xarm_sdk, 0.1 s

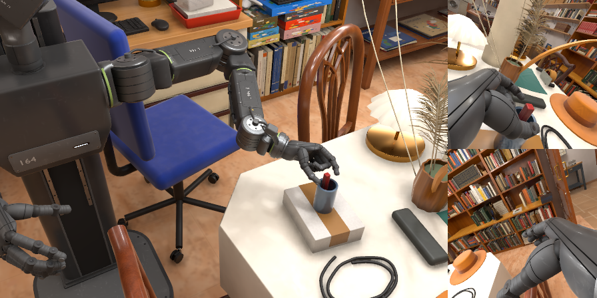R 480 -30 1087, 27 88 -39, 96 -27 6, 81, tips 13 -10 103, 18 89 104, 3 90 105, -11 90 102, -24 88 86. L 435 530 917, 93 3 -36, 1 -100 -5, 26, tips 12 -12 105, 13 -66 105, 5 -37 62, -8 -34 55, -18 -34 48. Camera 934 -1 1568, -68 36 -64, 47 88 0
right.set_servo_cartesian([479.9, -30.2, 1087.4, 171.4, -67.1, 82.3])
right.set_gripper_position(850)
right.move_thumb(12.5, -10.3, 103.3)
right.move_index(17.8, 89.0, 104.3)
right.move_middle(3.3, 89.6, 105.3)
right.move_ring(-10.6, 89.9, 102.2)
right.move_little(-23.7, 87.8, 85.8)
left.set_servo_cartesian([434.9, 529.5, 916.7, -171.7, -68.5, -7.0])
left.set_gripper_position(278)
left.move_thumb(12.5, -12.3, 104.6)
left.move_index(12.6, -65.8, 105.0)
left.move_middle(5.1, -36.7, 62.1)
left.move_ring(-7.9, -33.5, 54.7)
left.move_little(-17.9, -33.8, 48.4)

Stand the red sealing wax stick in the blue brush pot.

right.set_servo_cartesian([479.9, -30.2, 1087.4, 171.3, -67.1, 82.4])
left.set_servo_cartesian([425.0, 529.3, 931.3, -171.6, -68.4, -7.0])
left.set_gripper_position(266)
left.move_thumb(12.5, -13.0, 104.6)
left.move_middle(5.2, -36.8, 61.6)
left.move_ring(-7.9, -33.6, 55.6)
left.move_little(-17.9, -33.3, 49.4)
